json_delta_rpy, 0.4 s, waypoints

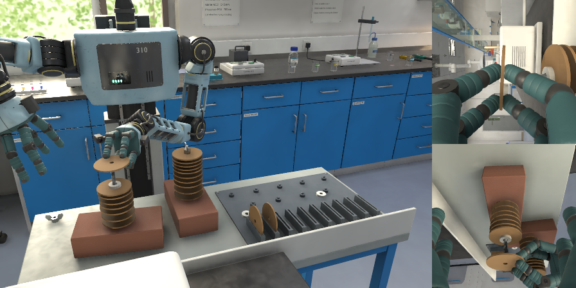R 522 -232 224, 7 37 -93, -99 17 0, 112, tips 19 -66 131, 19 66 131, -19 66 131, -19 -66 131. L 517 -86 199, 94 -34 0, 0 0 -100, 0, tips 18 5 129, 19 -8 130, -19 -10 130, -19 4 130. Base. Camera 1255 -88 534, -87 28 -39, 31 95 0

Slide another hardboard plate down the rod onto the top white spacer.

{"right": {"position": {"x": 0.0, "y": 0.7, "z": 0.2}, "rotation": {"roll": -0.1, "pitch": 0.0, "yaw": 0.0}, "thumb": {"thumb_x": 0.0, "thumb_y": 0.1, "thumb_z": 0.0}, "index": {"index_x": 0.0, "index_y": -0.1, "index_z": 0.1}, "middle": {"middle_x": 0.0, "middle_y": -0.1, "middle_z": 0.0}, "ring": {"ring_x": 0.0, "ring_y": 0.1, "ring_z": 0.0}}, "left": {"position": {"x": -0.4, "y": -0.2, "z": -12.8}, "rotation": {"roll": 0.0, "pitch": 0.1, "yaw": 0.0}, "thumb": {"thumb_x": 0.0, "thumb_y": -11.1, "thumb_z": -5.3}, "index": {"index_x": 0.0, "index_y": 19.5, "index_z": -10.8}, "middle": {"middle_x": 0.0, "middle_y": 20.0, "middle_z": -11.0}, "ring": {"ring_x": 0.0, "ring_y": -21.5, "ring_z": -13.1}}, "base": {"forward": 0.4, "left": -0.6, "turn_left": 0.0}}
